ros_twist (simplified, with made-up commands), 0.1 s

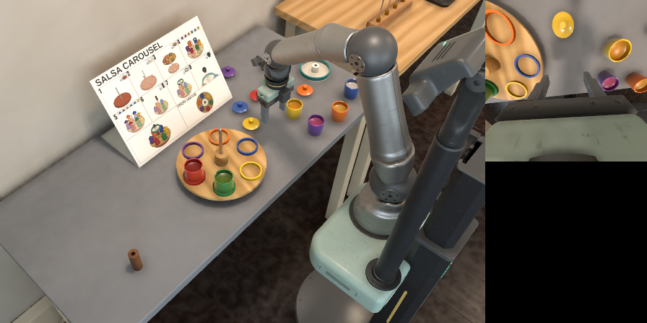R 455 -33 128, 0 0 -100, -5 -100 0, 68. Base. Camera -180 816 1203, 42 -47 -78, -74 -67 0

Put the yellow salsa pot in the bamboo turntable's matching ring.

twist: {linear: {x: 0.031, y: -0.221, z: -0.068}, angular: {x: -0.04, y: -0.07, z: -0.47}}
gripper: {position: 0.068}
cmd_vel: {linear: {x: 0.000, y: 0.000}, angular: {z: 0.00}}
